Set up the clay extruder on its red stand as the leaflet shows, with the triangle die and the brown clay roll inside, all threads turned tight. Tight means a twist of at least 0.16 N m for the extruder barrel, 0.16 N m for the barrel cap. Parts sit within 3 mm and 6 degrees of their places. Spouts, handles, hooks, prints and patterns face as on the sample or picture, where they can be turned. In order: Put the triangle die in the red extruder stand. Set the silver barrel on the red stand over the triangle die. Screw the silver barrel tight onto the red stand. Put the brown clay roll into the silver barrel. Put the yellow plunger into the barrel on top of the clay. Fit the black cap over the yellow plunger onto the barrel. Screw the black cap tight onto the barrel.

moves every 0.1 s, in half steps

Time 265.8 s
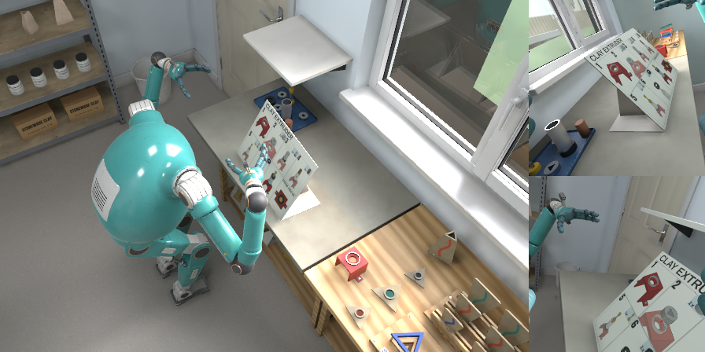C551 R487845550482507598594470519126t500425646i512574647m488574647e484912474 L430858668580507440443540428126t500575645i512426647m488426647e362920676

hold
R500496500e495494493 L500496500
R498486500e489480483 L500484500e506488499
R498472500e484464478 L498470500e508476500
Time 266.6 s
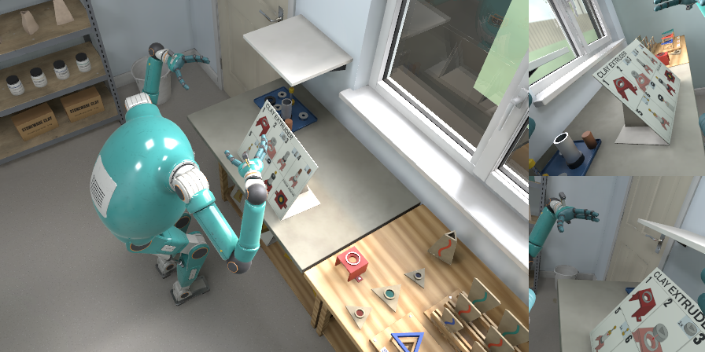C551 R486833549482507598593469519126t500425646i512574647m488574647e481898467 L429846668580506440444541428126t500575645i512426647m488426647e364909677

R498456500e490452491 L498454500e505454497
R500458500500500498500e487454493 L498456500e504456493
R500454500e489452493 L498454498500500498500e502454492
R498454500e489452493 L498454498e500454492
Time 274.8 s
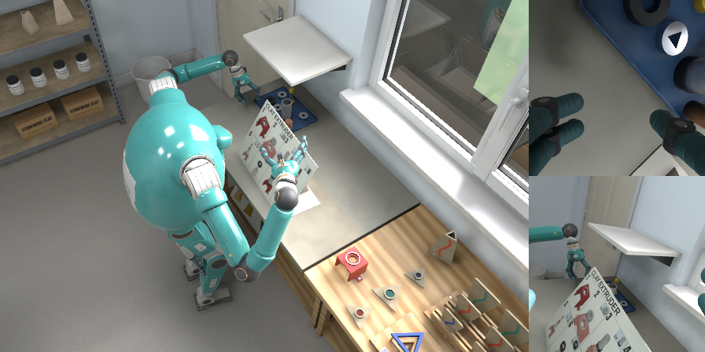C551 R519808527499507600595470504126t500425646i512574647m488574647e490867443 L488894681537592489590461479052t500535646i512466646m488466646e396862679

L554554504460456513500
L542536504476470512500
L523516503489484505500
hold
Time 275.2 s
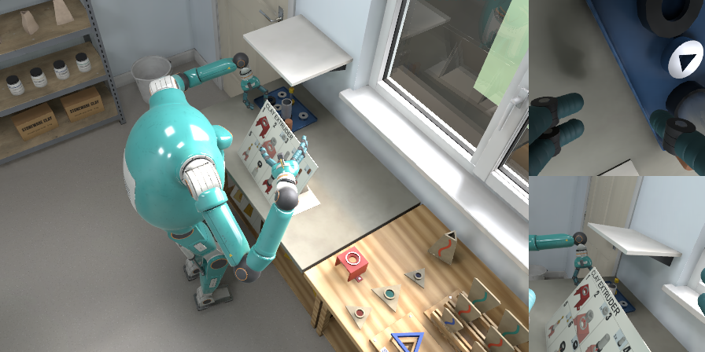C551 R519808527499507600595470504126t500425646i512574647m488574647e490867443 L497903681533591477594468509052t500535646i512466646m488466646e407866677

L500500500
hold
L501500501503500500500
L508502503508496503500e511504497
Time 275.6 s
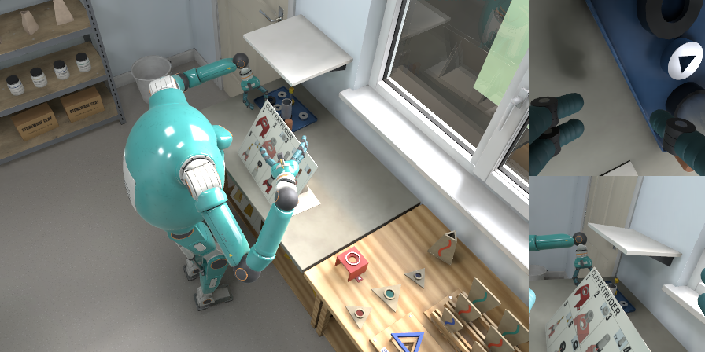C551 R519808527498507600595470504126t500425646i512574647m488574647e490867443 L497903681533592479594468510052t500535646i512466646m488466646e407866677

L515506507515490507500
L521510510524486508500
L525512515530482505500
L538516517524482508500
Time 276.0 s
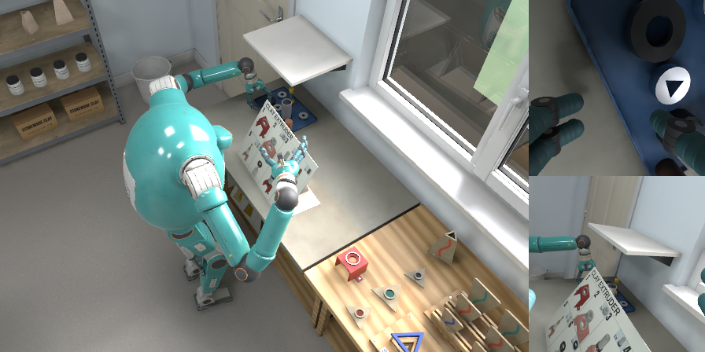C551 R519808527498507600595470504126t500425646i512574647m488574647e490867443 L502906684530595499594471515052t500535646i512466646m488466646e412866677

L551518515515486513500
L558516514505490520500
L556512513498494524500
L548506510495498524500
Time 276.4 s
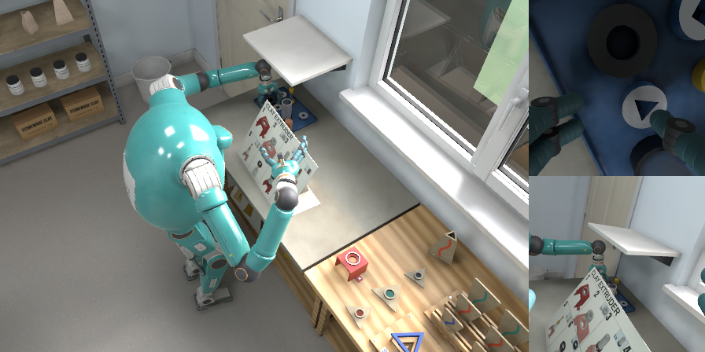C551 R519808527499507600595470504126t500425646i512574647m488574647e490867443 L514909687514599503597486520052t500535646i512466646m488466646e430863676

L541504508494500522500
L537502507495500518500
L530500505498498516500
L517500503
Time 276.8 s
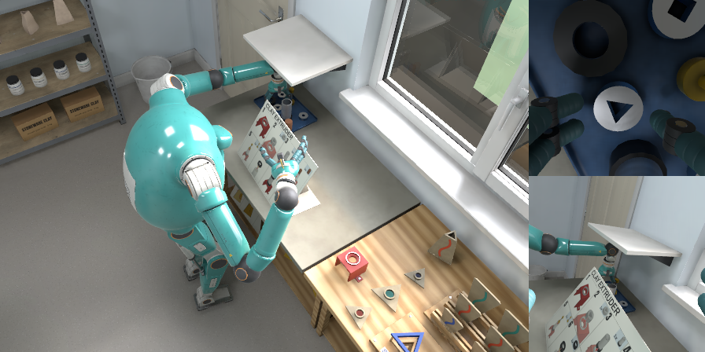C551 R519808527499507600595470504126t500425646i512574647m488574647e490867443 L521909688501600500598499520052t500535646i512466646m488466646e447857672

L506500500500500503500
hold
hold
L500512500
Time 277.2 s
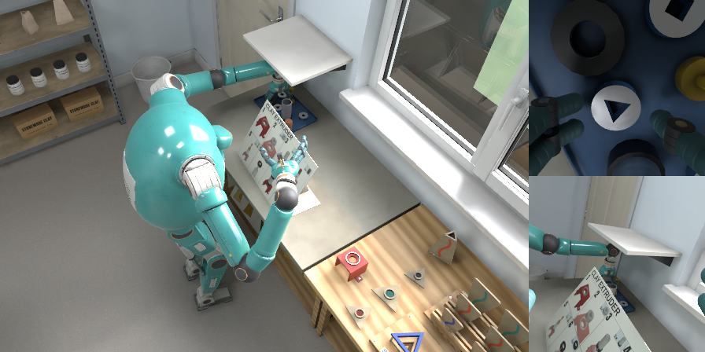C551 R519808527498507600595470504126t500425646i512574647m488574647e490867443 L521910688500600500598500520052t500535646i512466646m488466646e448856672

L501524501t500496500i500504500m500504500
L500526500t500495499
L501520499t500497500i500503500m500503500
L500512500t500494499i500505499m500505499
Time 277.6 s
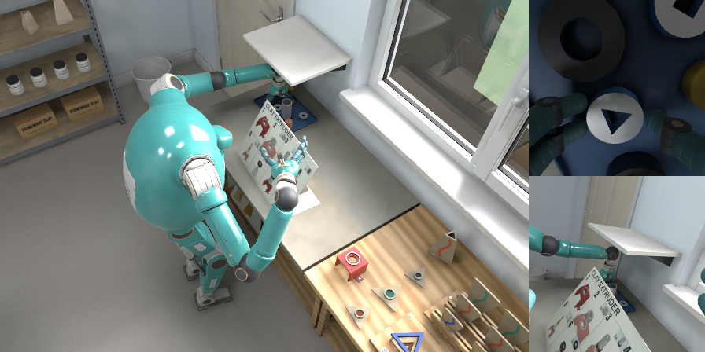C551 R519808527498507600595470504126t500425646i512574647m488574647e490867443 L521915688500600500598500520045t500531645i512469647m488469647e449857671

L500504500t500500501i500501500m500501500
Lt500501500
Lt500497500i500503500m500503500
Lt500495500i500504500m500505500
hold
Lt500501500i500504500m500499500
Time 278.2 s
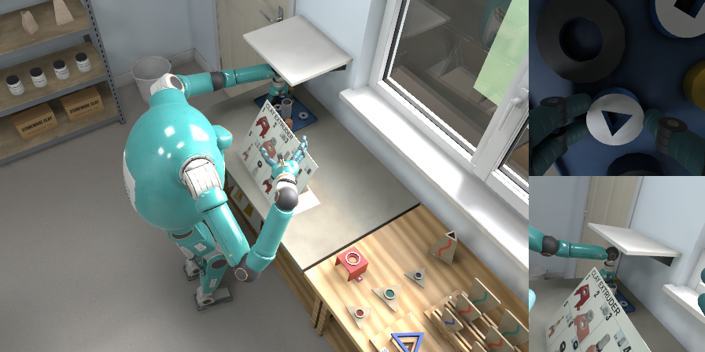C551 R519808527498507600595470504126t500425646i512574647m488574647e490867443 L521915688500600500598500520039t500528646i512473646m488472647e449857671

Lt500495498m500503499
Lt500487496i500509498m500510498
Lt500479493i500513496m500515496
Lt500484495i500511497m500512497
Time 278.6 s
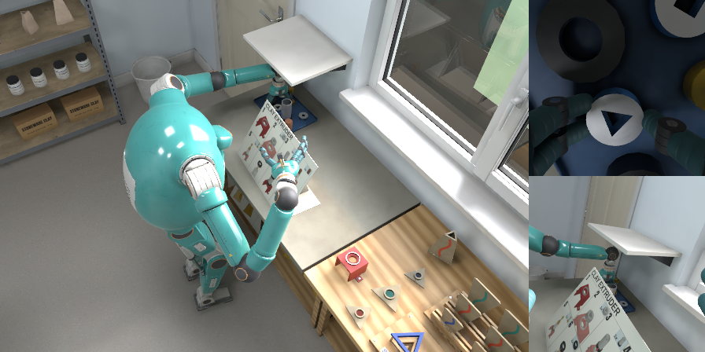C551 R519808527498507600595470504126t500425646i512574647m488574647e490867443 L521915688500600500598500520037t500527645i512474646m488472646e449857671

Lm500513497
Lt500485496i500511497
hold
hold
L497486500503494497500
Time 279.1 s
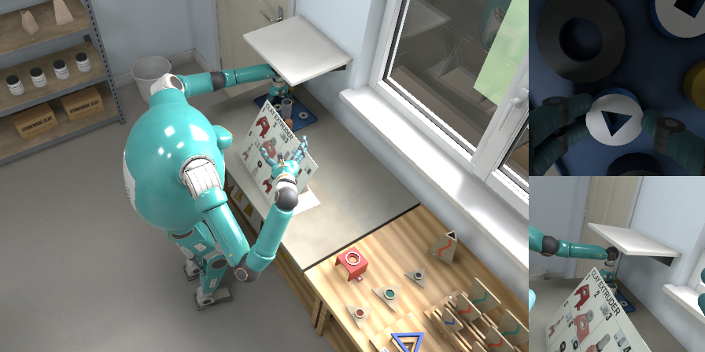C551 R519808527498507600595470504126t500425646i512574647m488574647e490867443 L521915688500600500598500521036t500527645i512474646m488472646e449857671

L494472500507488493500e479510507
L489470500512482486500
L483478500513476479500t500484495i500512497
L477480502518472475500t500482494i500514496m500515496
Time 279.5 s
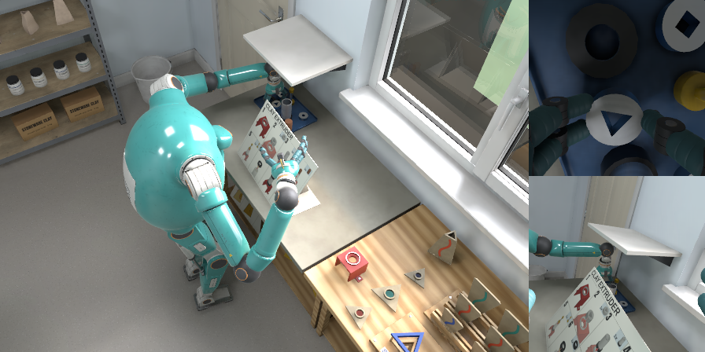C551 R519808527498507600595470504126t500425646i512574647m488574647e490867443 L518909689512599511593485535036t500527645i512474646m488472646e440861673

L476480504518472472500t500480493i500515495m500517495
L467476509521474469500t500479492i500516495m500518495
L459470514523478469500
L441454525530490474500e408510513
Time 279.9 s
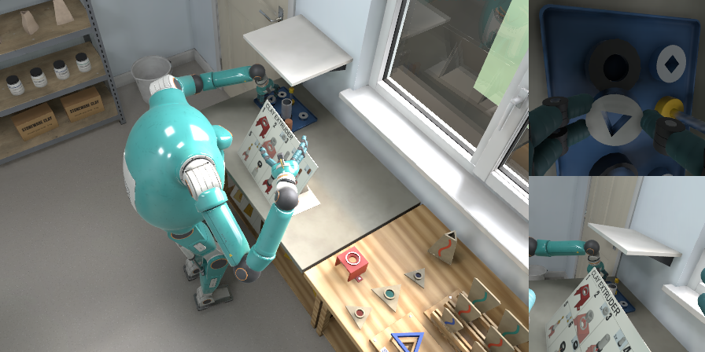C551 R519808527498507600595470504126t500425646i512574647m488574647e490867443 L512904691527592528580462546036t500526645i512474646m488473646e424866675

L425438538536504483500e399488521
L418428547540522501500e404456536
L417422554539534518500e414426543
L417424554537542534500e424406542
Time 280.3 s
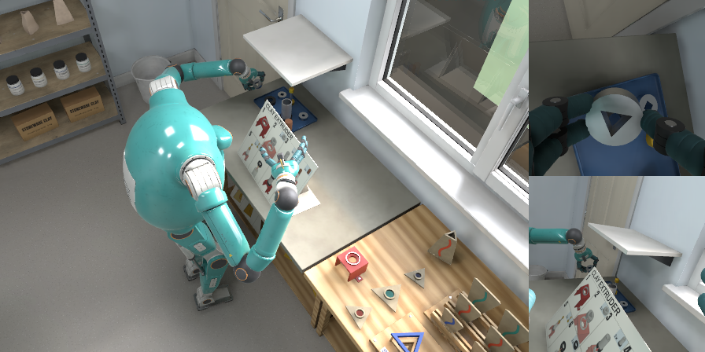C551 R519808527498507600595470504126t500425646i512574647m488574647e490867443 L495888702535581548584451522036t500526645i512474646m488472646e403858682

L417420554536548543500
L415422550530550549500
L417422546527550552500
L420426540523548550500e435388498
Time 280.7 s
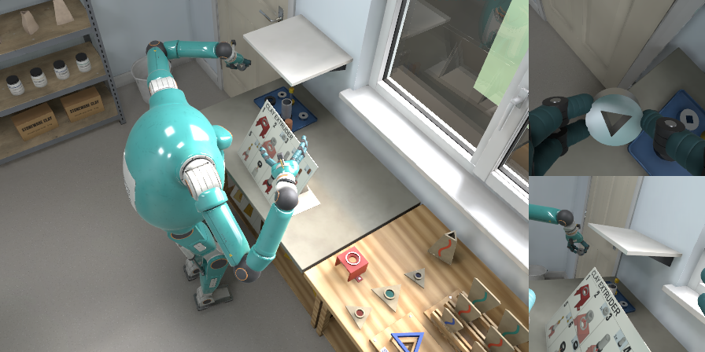C551 R519808527498507600595470504126t500425646i512574647m488574647e490867443 L474869715526579556596487474036t500526645i512474646m488472646e387831688

L423428532519548549500e439422489
L423432521513544540500e438476481
L422438511509540533500
L417430499507536521500
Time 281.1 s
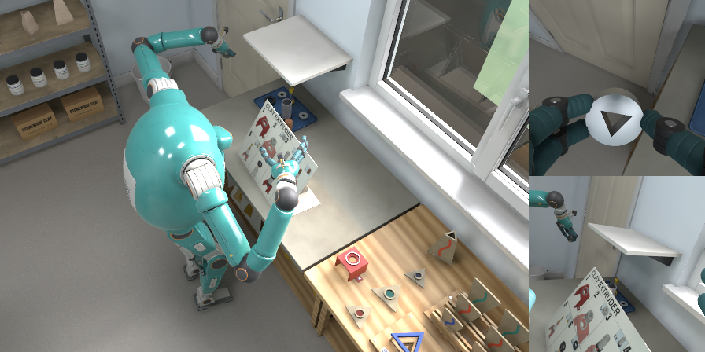C551 R519808527498507600595470504126t500425646i512574647m488574647e490867443 L457854719523580555582515444036t500526645i512474646m488472646e373824684

L409428482500528508500
L417424468492514491500
L446426463484496474500e472536479
L491426473477478464500e500498503
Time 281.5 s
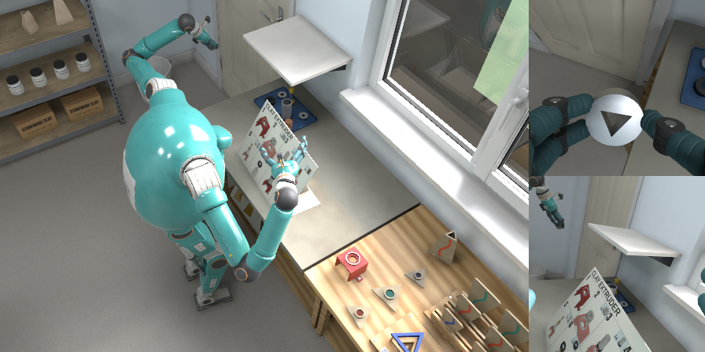C551 R519807527498507600595470504126t500425646i512574647m488574647e490867443 L442838712535581547579501439036t500526645i512474646m488472646e363834677

L536422491475464463500e532458525
L569424512477456467500e553428538
L590422528481454471500
L597426541486456477500
